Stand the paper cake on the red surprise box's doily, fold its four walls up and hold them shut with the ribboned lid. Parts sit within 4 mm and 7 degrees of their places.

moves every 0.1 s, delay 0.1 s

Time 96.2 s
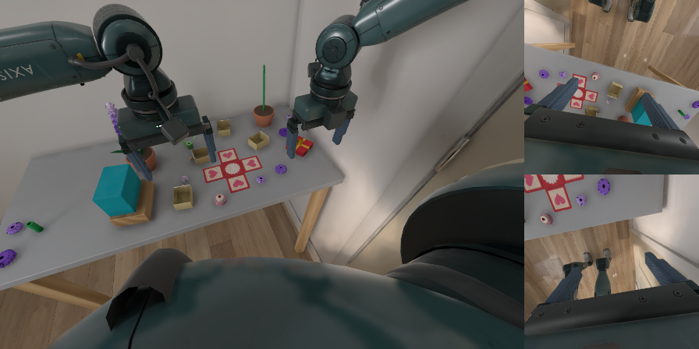C550 R530585339500600500592500539110e582487306 L463578318500600501408500462110e402525273

hold
B503502497
B510508489
B520516478
B528522469
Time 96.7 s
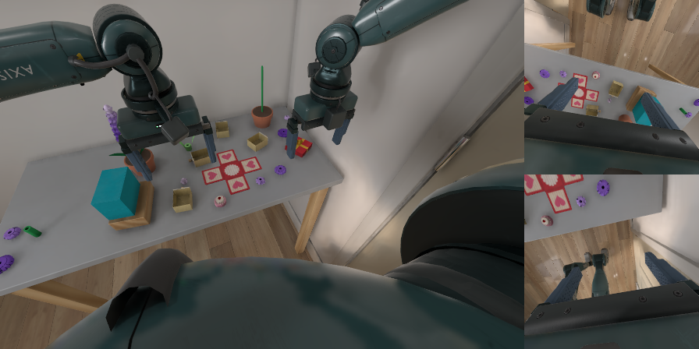C550 R530585339499600500592501539110e582487307 L462577318500600501408500462110e402525272

B535527462
B538529458
B539530458
B536527461
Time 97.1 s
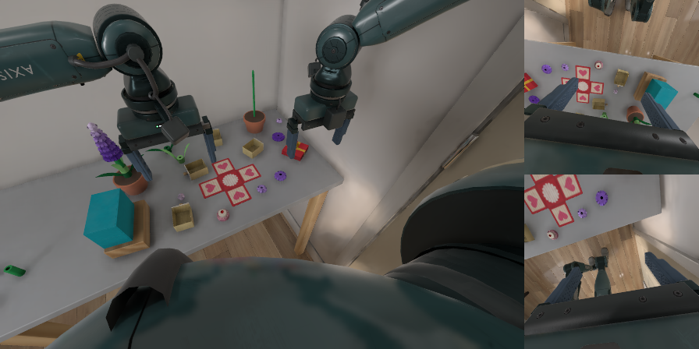C550 R530585339500600500592500539110e583486306 L463578318500600501408500462110e403525270

B531523466
B523518474
B514511484
hold
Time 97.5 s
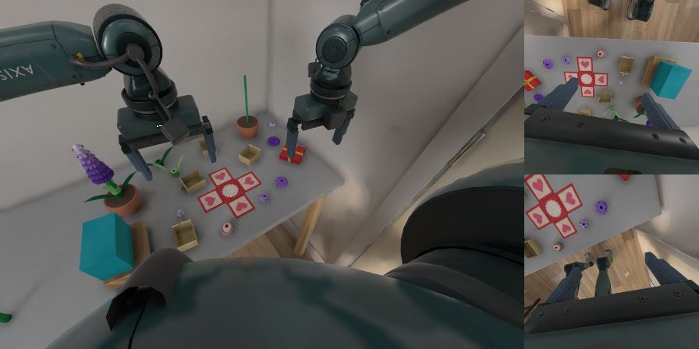C551 R530585339500600500592500539110e583486306 L463578317500600501408500462110e402525272

hold
B500500500
B502502498
B503503497
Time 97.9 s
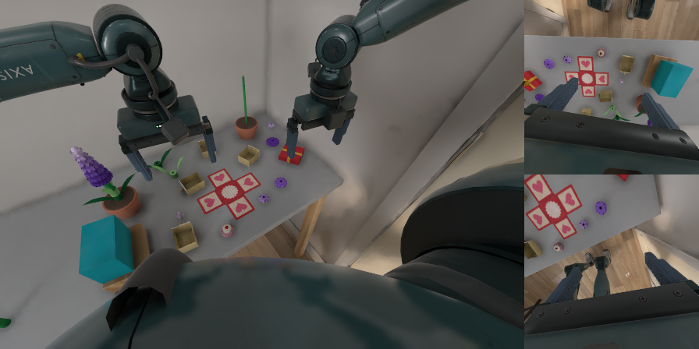C550 R530585339499600500592500539110e582487306 L462577318500600501408500462110e401525273

B503503496
B504503495
B505504495
B506505494
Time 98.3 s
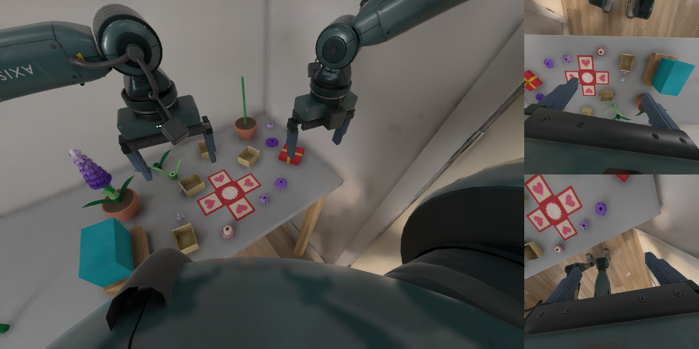C550 R530585339499600500592500539110e582487306 L462578318500600501408500462110e402525273

B506505494
B506505493
B506505493
B507505492
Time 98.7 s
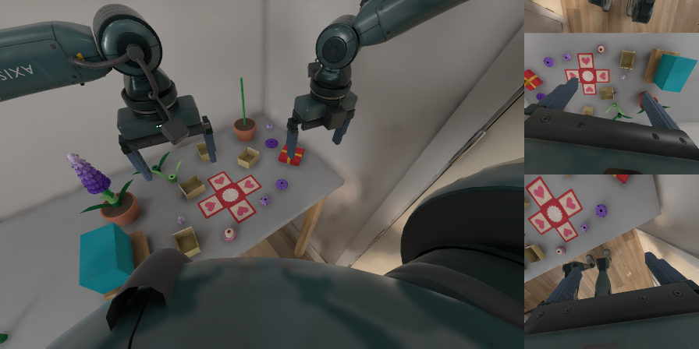C550 R530585339500600500592500539110e582486306 L463578318500600501408500462110e402525273

B507506492
B508506491
B508506491
B508507491
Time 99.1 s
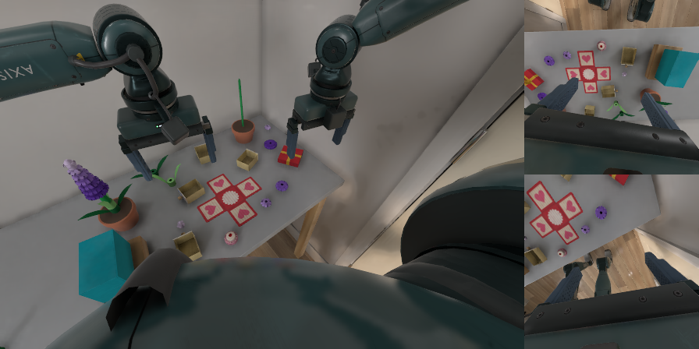C550 R530585339500600500592500539110e582487306 L463578318500600501408500462110e402525273

B508507491
B508507491
B508506491
B508506491
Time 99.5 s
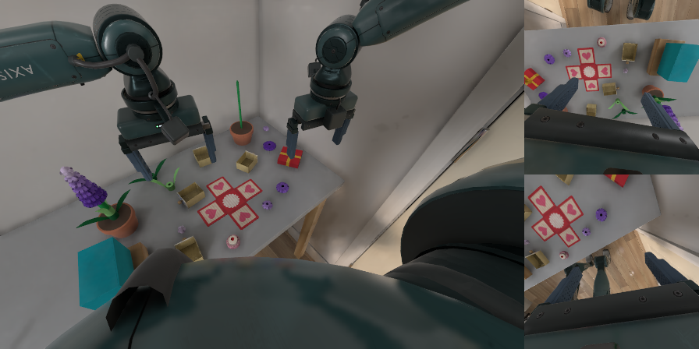C550 R530585339500600500592500539110e582487306 L463578318500600501408500462110e402525273

B508506491
B508506491
B507506492
B507506492
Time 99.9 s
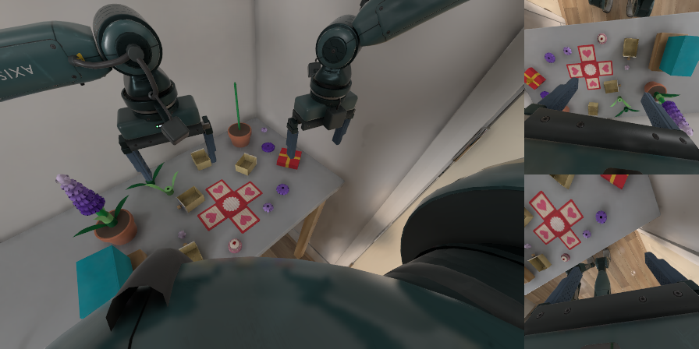C550 R530585339500600500592500539110e582487306 L463578318500600501408500462110e402525273

B507506492
B507505493
B506505494
B505504494
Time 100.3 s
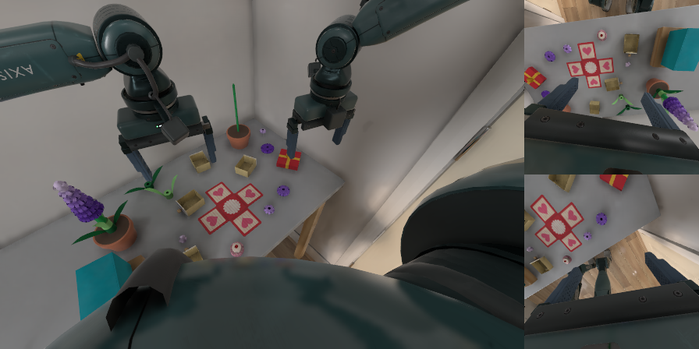C550 R530585339500600500592500539110e582487306 L463578318500600501408500462110e402525273

B504504495
B504503496
B504503496
B503502496
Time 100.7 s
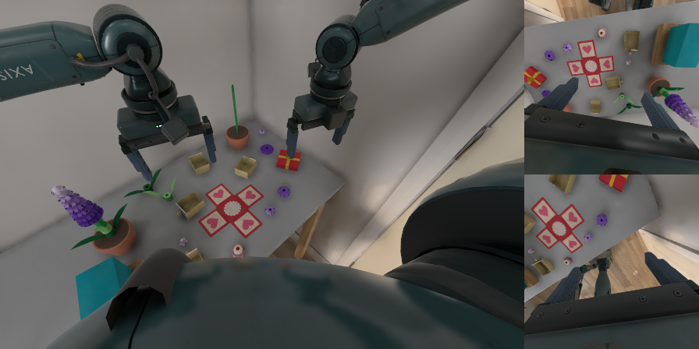C550 R530585339500600500592500539110e582487306 L463578318500600501408500462110e402525273

B502502498
B501501499
hold
hold
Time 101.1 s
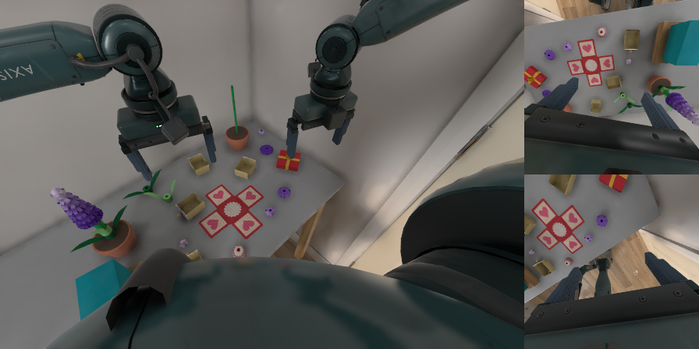C550 R530585339500600500592500539110e582487306 L463578318500600501408500462110e402525273

hold
hold
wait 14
R500503500 L500503500
R500509500e500509500 L500509500e500509500
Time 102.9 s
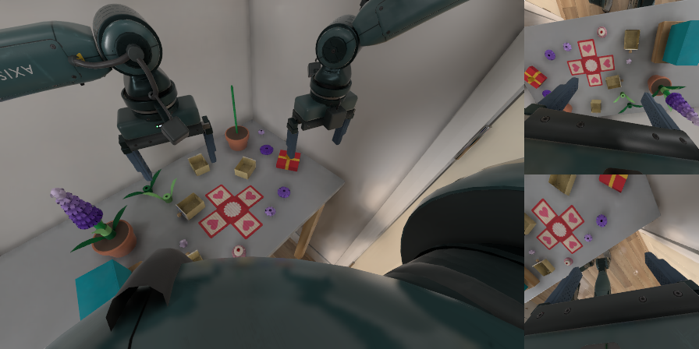C550 R530585339500600500592500539110e582487306 L463578318500600501408500462110e402525273

R500517500e500518499 L500517500e500517500
R500523500e500523500 L500523500e500523500
R500526500e499523502 L500526500e500524500
R500525500e499522502 L500525500e500523500
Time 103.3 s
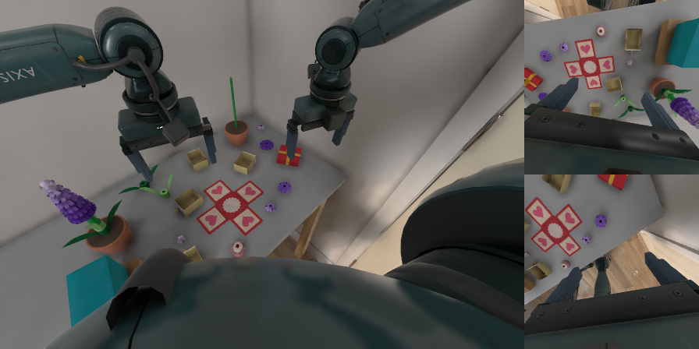C550 R530586339500600500592500539110e582485306 L463579318500600501408500462110e401524273

R500521500e500520501 L500521500e500521500
R500518500e500519500 L500518500e500519500
R500516500e501518498 L500516500e500518500
R500511500e502516496 L500511500e500514499
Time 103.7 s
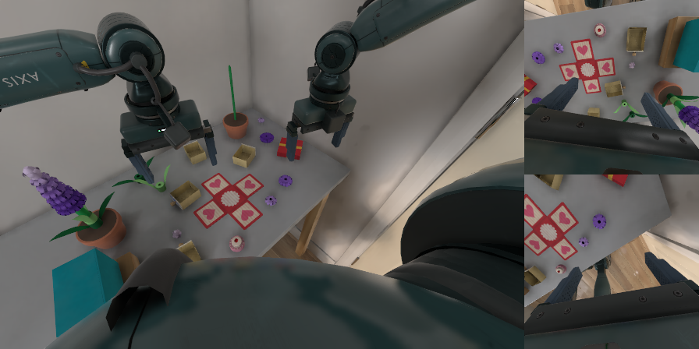C550 R530587339500600500592500539110e581486307 L463579317500600501408500462110e401525273

L500504500
hold
hold
hold
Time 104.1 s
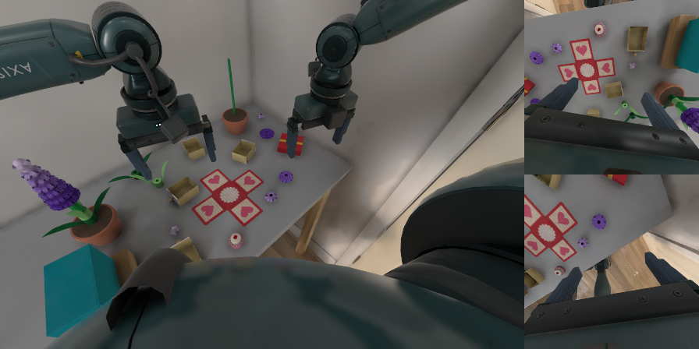C550 R530585339499600500592500539110e582486306 L463577318500600501408500462110e402525273

hold
R502500501505492512470e537517491 L501501499500497500460
R504499501510483524500 L502501498500494500460
R504499501513479530500e573545469 L506501497500491500460
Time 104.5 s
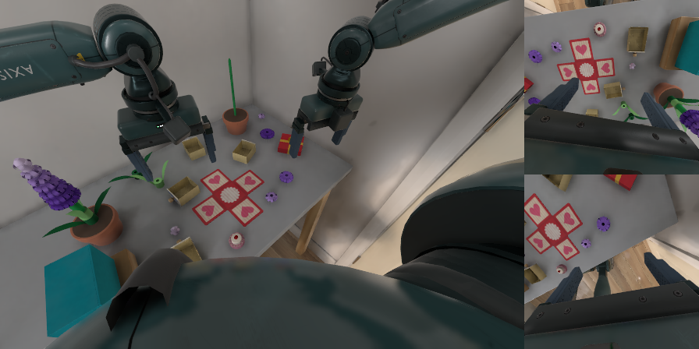C550 R531585339487599504588510547103e589489304 L463578317500600501409500459104e402525273

R501499502515478531500e563548464 L506502497500489500460
R497500502515480527500e550554469 L504503497500488500463
R496501502513483522500 L504503497500488500500
R494502504511485518500 L505504496500487500500
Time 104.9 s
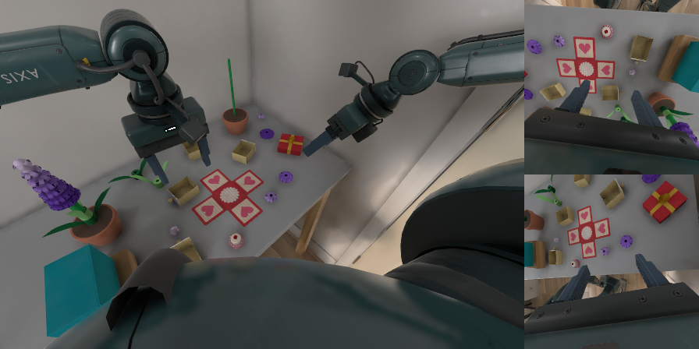C550 R531584340444581514560529575080e616511291 L465579316500600501417500444068e402525274

R492503506511485516500 L506505495500484500500
R487507509512483515500 L509509493499477500500
R482510512513480514500 L513512492499469500500
R477514516512478507500e487573520 L516516490500463501500
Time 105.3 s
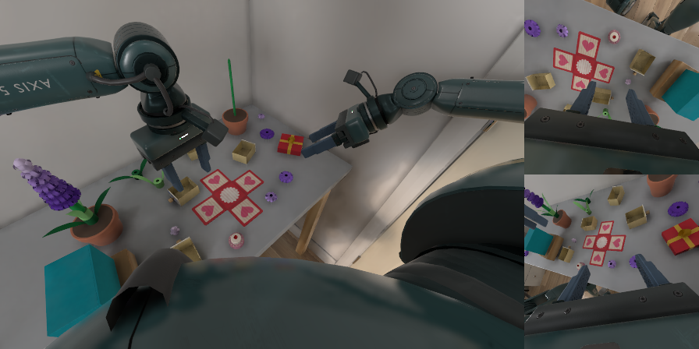C550 R526586344422562509531526591080e623531288 L469582313500600500438500421053e403525275

R474517518510478498500e473575528 L517519488500459500500
R474518519510478488500 L517522488500457500500
R477518520511477481500 L517524488500457500500
R482516520512475474500 L517526488500458500500
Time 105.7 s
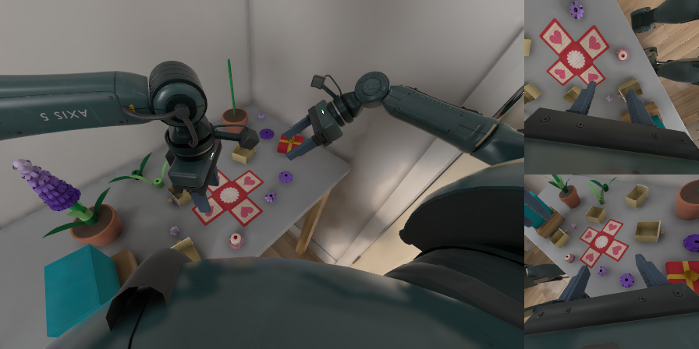C550 R516594352427568492499510599080e611561300 L476591308499600500496500400053e408527277

R488514520515472469500 L517529488500459500500
R495511519517470467500 L515530489500462500500
R501509517517470467500 L513530491500468500500
R504507515517471471500 L510530493500477500500e509514505
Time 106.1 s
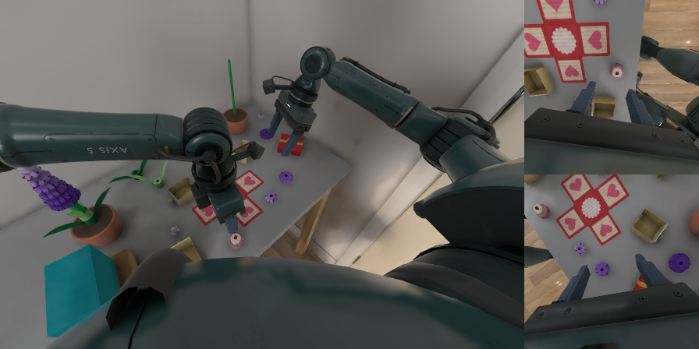C550 R511600360471595488457498591080e587565319 L483604303499600500553500415053e413533281

R506506512514475477500 L506529496500486499500e505513503
R505504507508485487500 L503518498500493499500
R501502502503495496500
L500500500
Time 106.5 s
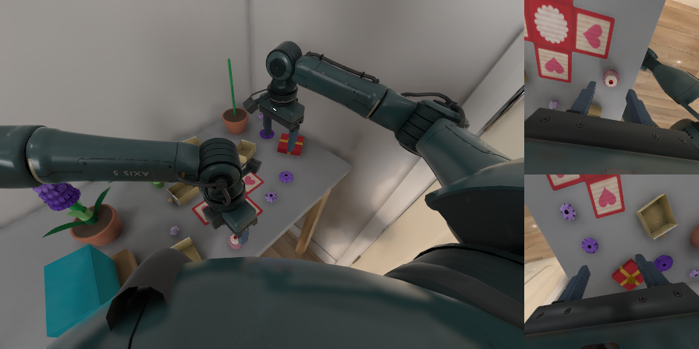C550 R513602365500600500432500573080e576561326 L486613302500600499568499427053e416538282

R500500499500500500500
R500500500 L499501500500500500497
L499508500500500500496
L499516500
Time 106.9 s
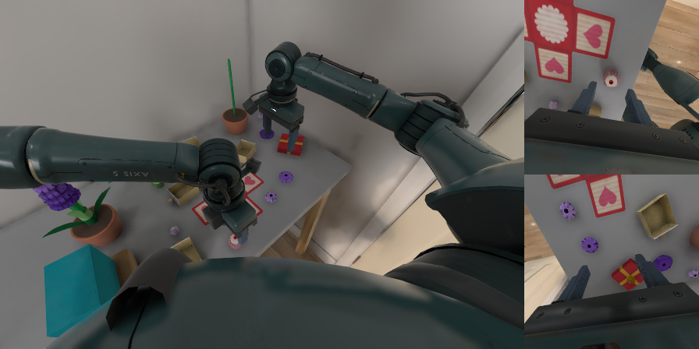C550 R513602364501600501432500573080e576561326 L485614302500600500568500427049e416538283

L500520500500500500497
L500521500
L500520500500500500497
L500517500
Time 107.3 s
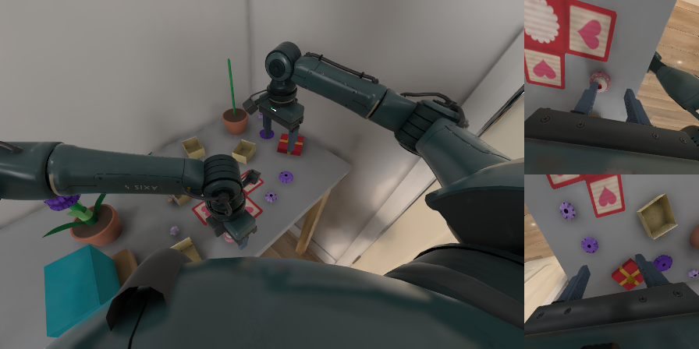C550 R513602364501600500432500573080e576561326 L485623302500600500568500427043e417543283

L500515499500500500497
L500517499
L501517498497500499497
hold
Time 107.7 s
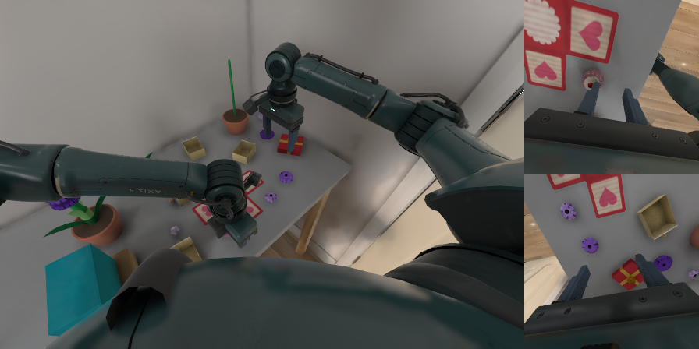C550 R513602365501600501432500573080e576561327 L485624303498600503568504427038e418544284

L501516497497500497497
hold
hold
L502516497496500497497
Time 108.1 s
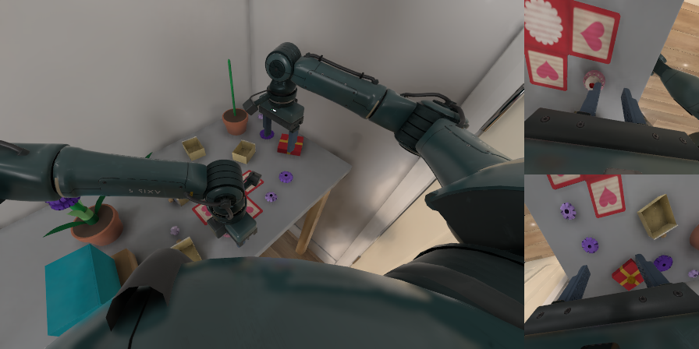C550 R513602365501600501432500573080e576561326 L485623303498600504568504427036e418543284

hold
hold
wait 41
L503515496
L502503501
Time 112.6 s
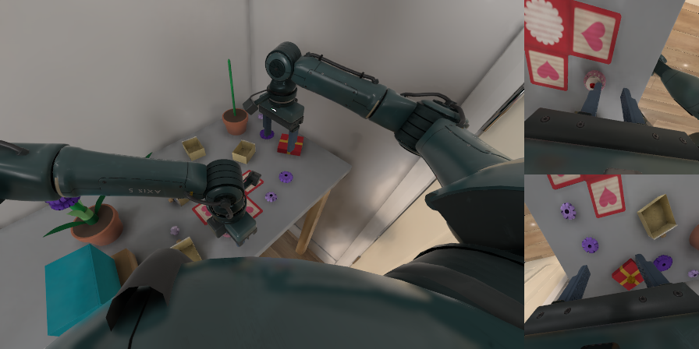C550 R513602365501600501432500573080e576561327 L484623304498600504568504427034e418543284

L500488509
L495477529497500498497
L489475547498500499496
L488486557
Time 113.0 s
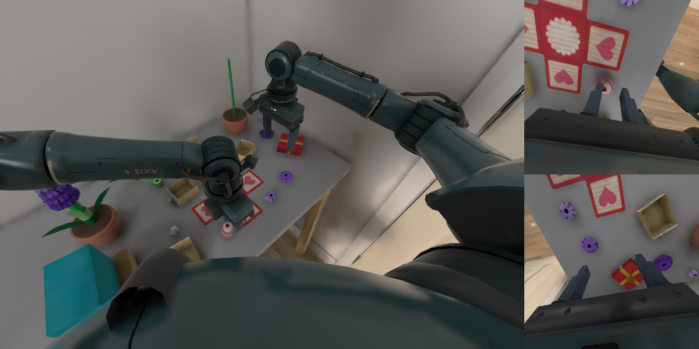C550 R513602364501600500432500573080e576561326 L483616312499600500568501427029e417541283

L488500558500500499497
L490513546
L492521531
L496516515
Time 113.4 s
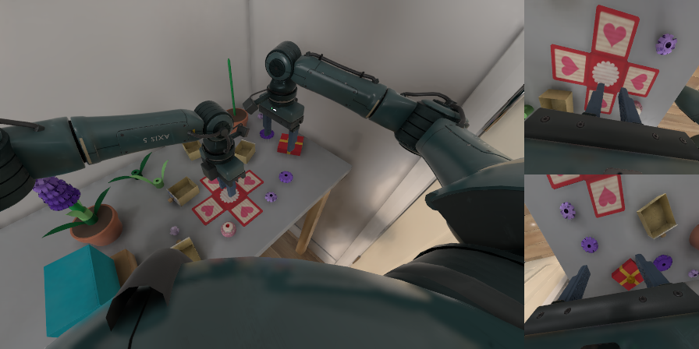C550 R513602364501600500432500573080e576561326 L478618334501600499568499427026e423543285

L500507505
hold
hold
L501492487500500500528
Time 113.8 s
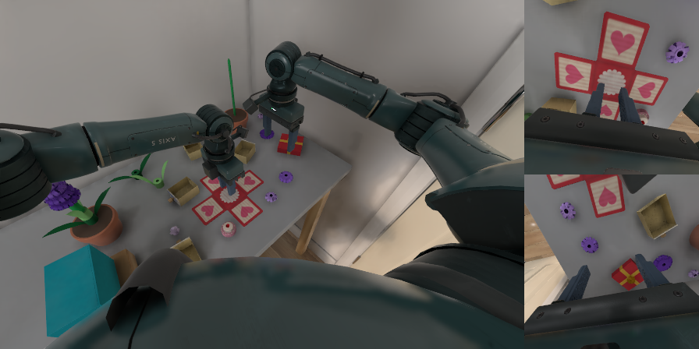C550 R513602364501600500432500573080e576561326 L477621337500600500568500427026e426546286

L502484473
L503484459
L505489449
L504496452500500500500
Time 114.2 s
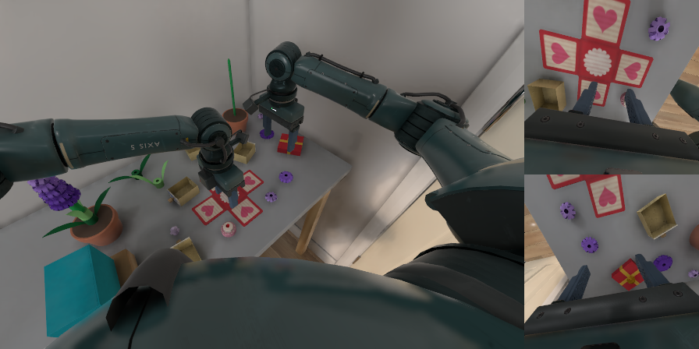C550 R513602364501600500432500573080e576561326 L479615323500600500568500427053e419541284

L503501463
L502502479
hold
hold
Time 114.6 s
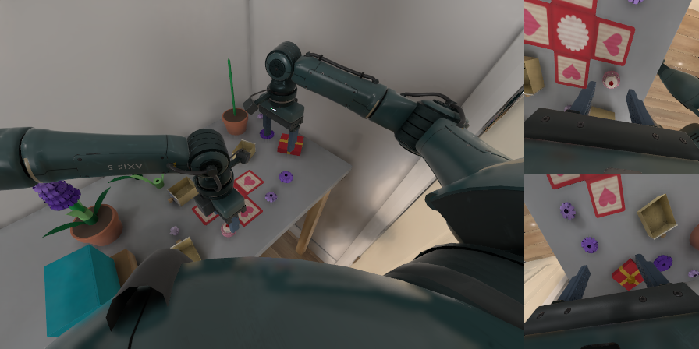C550 R513602364501600500432500573080e576561326 L480615309501600501568500427054e413539281

hold
L500506500500500500497e502499501
L499513500500500500496
L499518500
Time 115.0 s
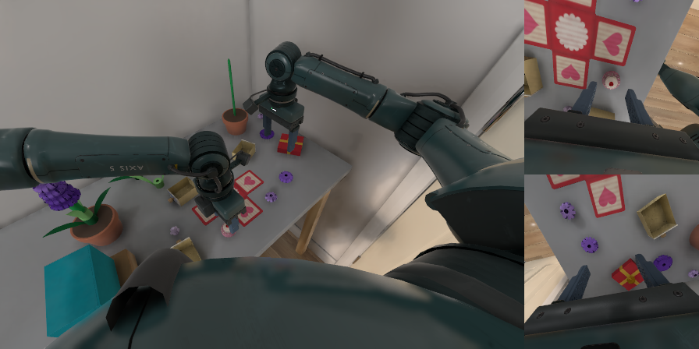C550 R513602364501600500432500573080e576561326 L480617309500600500568500427050e413539281

L500521500500500500497
L501519500
L500516500500500500497
L500511499
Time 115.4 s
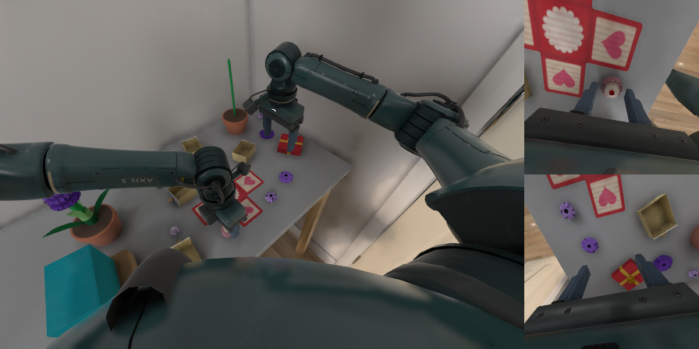C550 R513602364501600500432500573080e576561326 L480625309500600500568500427044e414544282

L500506500500500500497
hold
L500501500
L500500500500500500497
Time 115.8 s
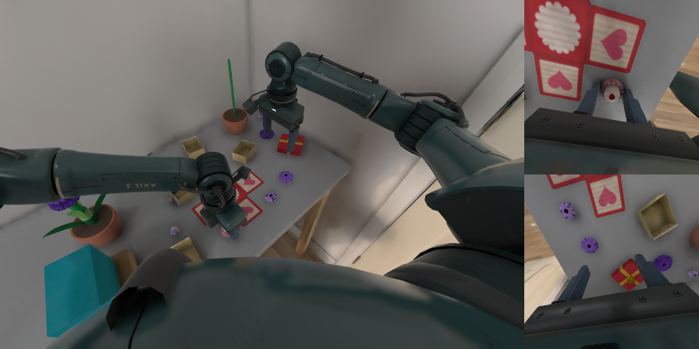C550 R513602364501600500432500573080e576561326 L480627309500600500568500427041e415546282

hold
L500500500500500500497
hold
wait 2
L500487504
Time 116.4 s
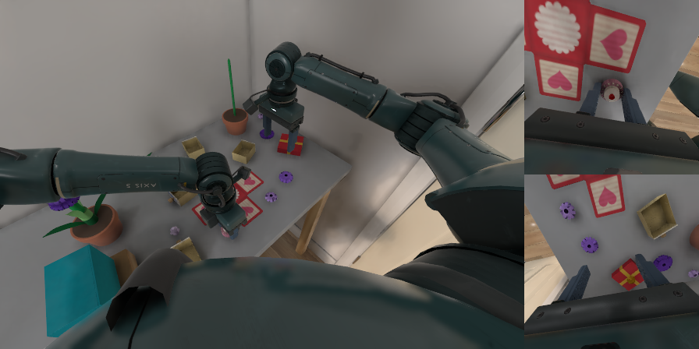C550 R513602364501600500432500573080e576561326 L480627309500600500568500427036e415546282

L499474510
L498470523
L497474537
L496487547
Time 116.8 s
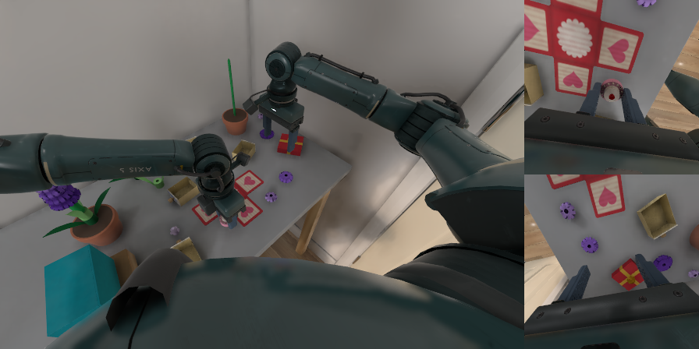C550 R513602364501600500432500573080e576561326 L479618315500600500568500427036e415541282

L496501549
L497513537
L498520523
L499515511
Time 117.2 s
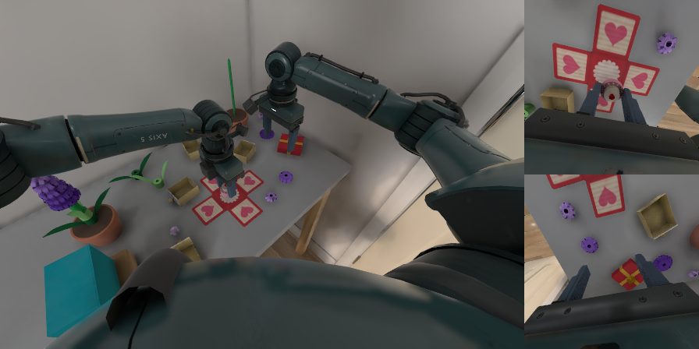C550 R513602364501600500432500573080e576561326 L478617334500600500568499427036e423543285

L500506503
hold
hold
L500507500
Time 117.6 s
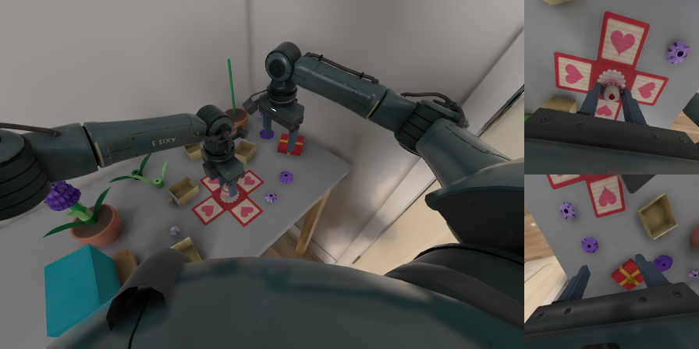C550 R513602364501600500432500573080e576561326 L477621337500600500568500427036e426546286

L500513500
L500513500
L500510500
L500507500
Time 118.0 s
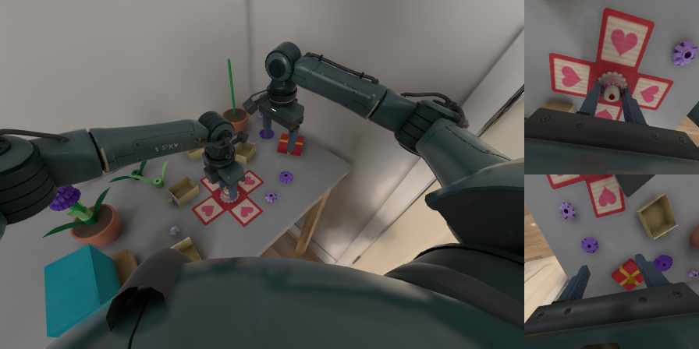C550 R513602364501600500432500573080e576561326 L477625337500600500568500427036e426548286

L500504500500500500513
hold
hold
hold
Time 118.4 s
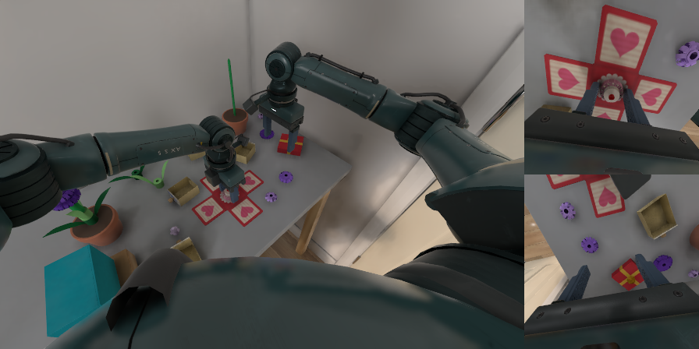C550 R513602364501600500432500573080e576561326 L477627337500600500568500427048e427549285

hold
hold
R494502496 L495490496
R487504492 L488480490500500500530
R479508488 L478480480
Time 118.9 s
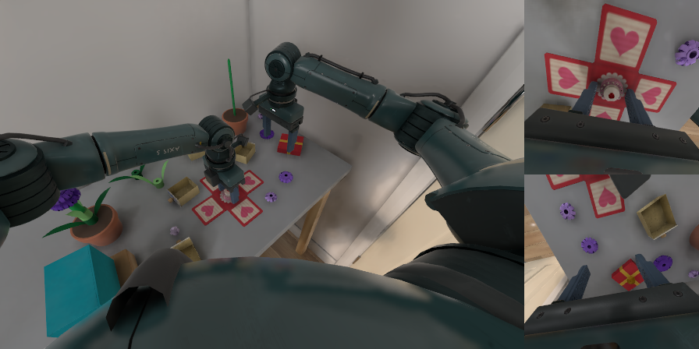C550 R512602364501600500432500573080e575561326 L476625336500600500568500427049e425548285

R475514486 L470485472
R475522485501500501500 L466492468500500500500
R477528486 L466498468
R484530490e490511498 L476502477
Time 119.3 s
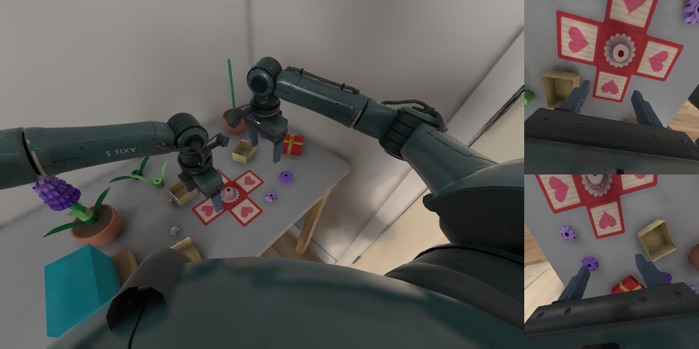C550 R502609358500600501432500573080e569565326 L465619325500600501568500427077e409542279

R491527495 L487504488
R497516499 L495504495
R499505500
R500500500500499500500
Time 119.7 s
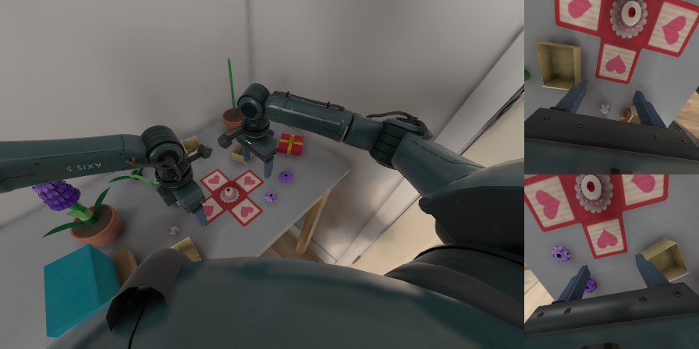C550 R497619355500600501432499573080e566569325 L458620318500600501568500427079e401541274

hold
hold
R501507500 L500507500501500500500
R501513499499501500500 L500514500
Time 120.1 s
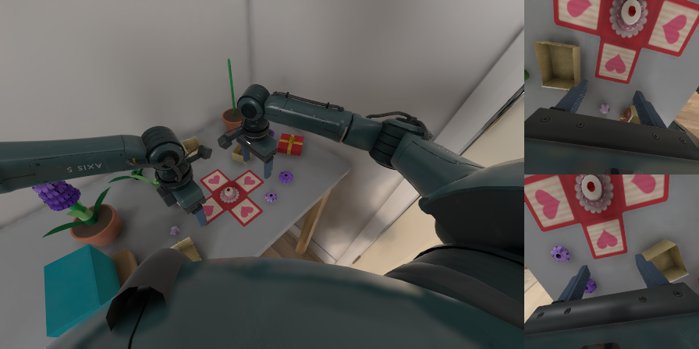C550 R497619355500600501432499573080e566569325 L458620318500600500568500427079e401541274

R500516499 L500517500
R500516500500500500497 L500516500501500500497e502504501
R500513500500500500496 L501513500501500500496e502504501
R500509500 L500508500e502504501
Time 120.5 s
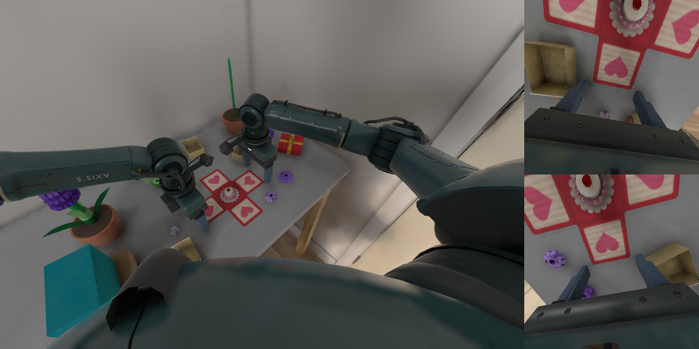C550 R497626355500600500432500573077e566572324 L458627318500600502568501427077e402544274

R500505500 L500505500
hold
L500505500500500500500
R500503500500500500497 L500504500500500500497
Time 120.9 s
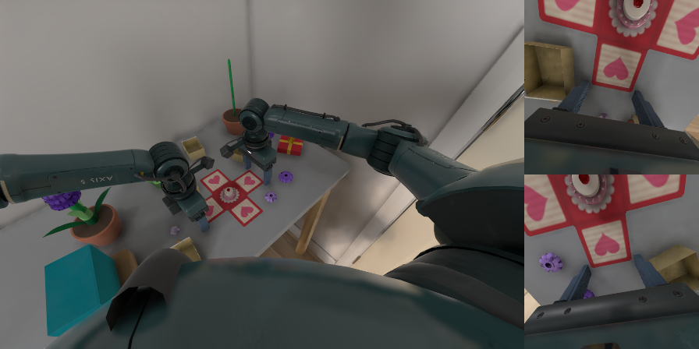C550 R497628355500600500432500574076e565572324 L458628318501600502568501427075e402545275

R500503500500500500496
L500504500500500500497
R500503500500500500497
L500504500500500500497
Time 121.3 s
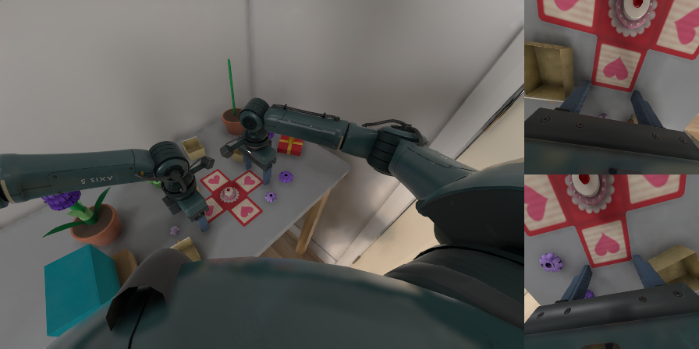C550 R497628355500600500432500574073e565572324 L458628318501600501568501427071e402545275

R500503500500500500497
L499504501501500500497
hold
hold
